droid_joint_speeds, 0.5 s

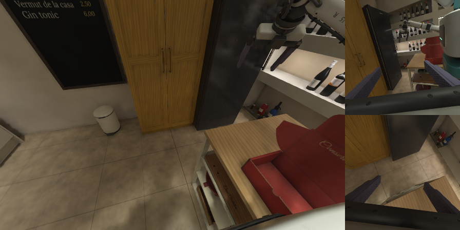R joints 112 59 -87 70 -105 93 39, 588 -521 318, 40 -25 -88, -52 -85 0, 128. L joints -30 40 64 124 -37 87 -56, 276 301 304, 38 -92 -7, -92 -38 -5, 128. Torso joints 388. Base. Head -14 42. Camera 153 -20 503, 72 -18 -67, -24 -97 0

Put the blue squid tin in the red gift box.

[0.00, 0.00, 0.00, -0.01, 0.00, 0.00, -0.01, 0.00, 0.01, 0.01, -0.02, -0.01, -0.01, -0.01, 0.00, 0.00, 0.000, 0.000, 0.000, -0.424, 0.00, 0.00]
